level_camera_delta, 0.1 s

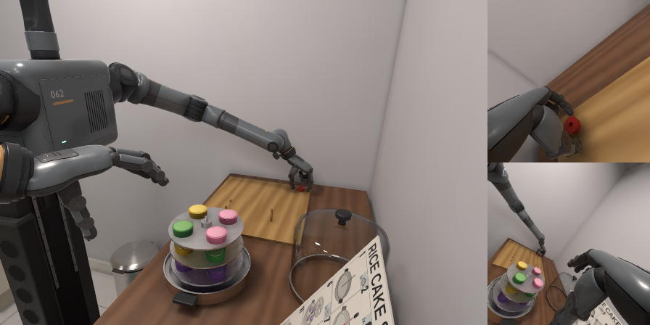R -183 212 391, 35 86 37, 60 -50 62, 96, tips 17 -13 122, 29 106 123, 6 107 125, -18 107 121. L 244 514 1088, 2 100 0, -97 1 24, 28, tips 17 -15 123, 26 -75 125, 6 -44 75, -13 -40 66. Base. Camera 544, 0 35 94, 100 -1 0

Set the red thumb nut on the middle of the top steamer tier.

L500500500500500500499t500499500i500501500m500500500r500500500 B500500500
